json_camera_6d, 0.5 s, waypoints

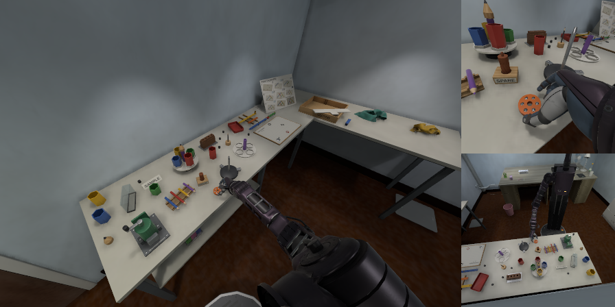R -56 185 811, -58 58 58, 8 -67 74, 37, tips 13 5 105, 13 73 105, 5 36 62, -9 33 55, -18 33 50. Base. Head -31 42. Camera 710, 0 -74 -67
{"arm": {"position": [-0.056, 0.185, 0.811], "rotation": [-0.813, -0.473, -0.340, 0.077, -0.666, 0.742], "gripper": 0.037, "thumb": [0.013, 0.005, 0.105], "index": [0.013, 0.073, 0.105], "middle": [0.005, 0.036, 0.062], "ring": [-0.009, 0.033, 0.055], "little": [-0.018, 0.033, 0.050]}, "base": [0.000, 0.000, 0.000], "head": [-0.533, 0.734]}

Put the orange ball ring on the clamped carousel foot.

{"arm": {"position": [-0.066, 0.194, 0.820], "rotation": [-0.809, -0.478, -0.344, 0.078, -0.666, 0.742], "gripper": 0.042, "thumb": [0.013, 0.002, 0.104], "index": [0.013, 0.077, 0.105], "middle": [0.005, 0.036, 0.062], "ring": [-0.009, 0.033, 0.055], "little": [-0.018, 0.033, 0.050]}, "base": [0.000, 0.000, 0.000], "head": [-0.533, 0.734]}
